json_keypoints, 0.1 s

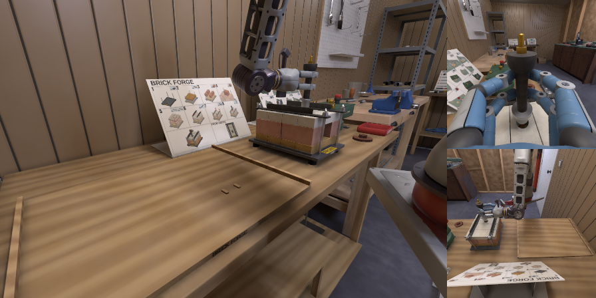R 463 -510 1076, -65 -76 -4, -76 65 0, 19, tips 18 -17 146, 18 18 146, -18 15 146, -18 -15 146. Base. Camera 501 288 1096, 30 -89 -34, -95 -32 -1
{"arm": {"points": [541.1, -418.2, 1080.5, 478.3, -522.2, 1075.5, 448.6, -497.0, 1075.5], "thumb": [18.3, -16.6, 145.8], "index": [18.4, 18.4, 145.9], "middle": [-18.4, 15.3, 146.0], "ring": [-18.4, -14.7, 145.5]}, "base": [0.0, 0.0, 0.000]}

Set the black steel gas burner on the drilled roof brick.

{"arm": {"points": [539.8, -417.8, 1075.5, 471.3, -517.0, 1070.5, 452.9, -501.4, 1070.5], "thumb": [18.3, 10.1, 132.3], "index": [18.4, -19.1, 124.4], "middle": [-18.4, -21.8, 123.4], "ring": [-18.4, 19.3, 126.5]}}
